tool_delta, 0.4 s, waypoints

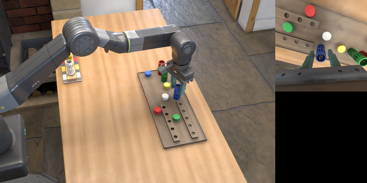R 167 982 995, 0 100 0, -59 0 81, 41. Base. Camera 1040, 0 71 71, 100 0 0

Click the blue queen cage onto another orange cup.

R500500500499501500460 B500500499
